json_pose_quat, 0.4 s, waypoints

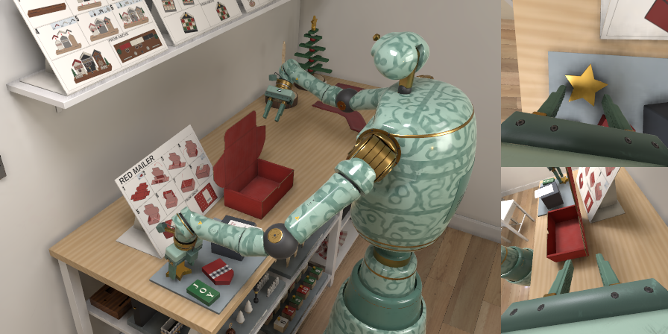R 611 -242 225, 0 71 -71, 100 0 0, 43. L 523 477 37, 20 -4 -98, -17 -99 1, 67. Base. Camera -242 1354 1143, 43 -72 -54, -86 -52 1
{"right": {"position": [0.611, -0.242, 0.225], "rotation": [0.271, -0.654, -0.652, -0.272], "gripper": 0.043}, "left": {"position": [0.523, 0.477, 0.037], "rotation": [0.012, 0.991, -0.085, 0.104], "gripper": 0.067}, "base": [0.000, 0.000, 0.000]}

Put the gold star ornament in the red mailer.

{"right": {"position": [0.612, -0.242, 0.225]}, "left": {"position": [0.522, 0.478, 0.026], "rotation": [0.010, 0.991, -0.085, 0.106]}}
